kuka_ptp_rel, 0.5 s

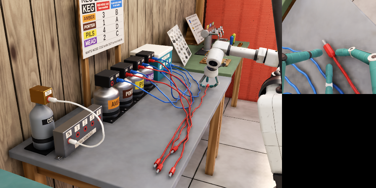R joints 110 92 -90 100 -130 82 73, 554 -706 28, 28 -60 -74, -32 67 -67, 31, tips 0 -22 199, 19 11 200, -18 11 199. Torso joints 157. Base. Camera 35 956 643, 48 -80 -37, -86 -52 0

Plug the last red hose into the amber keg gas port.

PTP_REL {A1 -0.83, A2 -0.17, A3 -0.19, A4 -0.42, A5 -0.13, A6 -0.91, A7 0.46}
GRIP(31.7)
SET_middle({middle_x -0.7, middle_y 1.8, middle_z 0.3})
